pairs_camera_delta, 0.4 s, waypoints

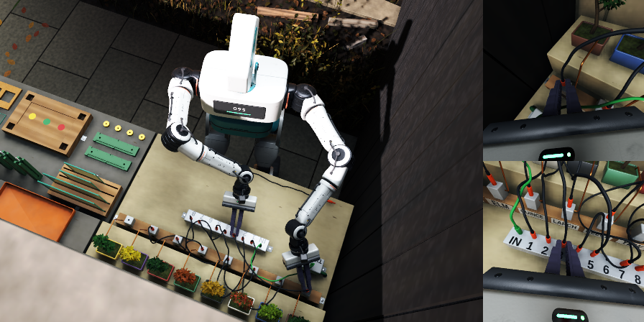R -28 287 1765, -15 91 38, -98 -19 7, 11. L 244 474 1650, 20 90 40, -95 28 -14, 11. Base. Camera 1793, 2 -39 -92

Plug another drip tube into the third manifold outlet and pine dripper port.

R: position x=+0 y=-2 z=-2 rotation rx=-0.3 ry=-0.2 rz=+0.0 grip=+15 | L: position x=+0 y=-2 z=-1 rotation rx=-0.3 ry=+0.4 rz=-0.2 grip=+15
